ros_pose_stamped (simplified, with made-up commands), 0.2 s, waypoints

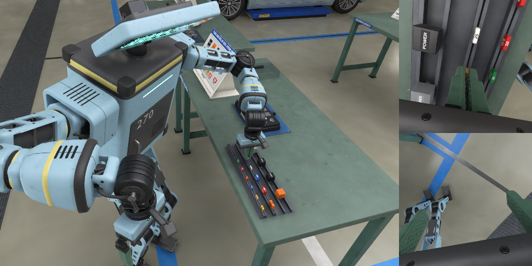R 373 -425 332, 0 0 -100, 0 -100 0, 110. L 409 253 50, 0 0 -100, -73 -69 0, 4. Base. Camera 633 -694 952, -34 69 -64, 88 47 4
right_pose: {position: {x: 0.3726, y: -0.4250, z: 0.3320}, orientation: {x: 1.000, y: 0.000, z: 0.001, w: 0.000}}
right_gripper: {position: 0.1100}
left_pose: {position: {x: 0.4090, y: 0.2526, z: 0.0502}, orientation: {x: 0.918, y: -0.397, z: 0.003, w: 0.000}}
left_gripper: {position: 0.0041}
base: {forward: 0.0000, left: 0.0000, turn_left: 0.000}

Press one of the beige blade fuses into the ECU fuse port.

right_pose: {position: {x: 0.3724, y: -0.4250, z: 0.3321}, orientation: {x: 1.000, y: 0.000, z: 0.001, w: 0.000}}
left_pose: {position: {x: 0.4024, y: 0.2709, z: 0.0840}, orientation: {x: 0.918, y: -0.396, z: 0.001, w: 0.001}}
left_gripper: {position: 0.0000}
base: {forward: -0.0001, left: 0.0000, turn_left: 0.000}
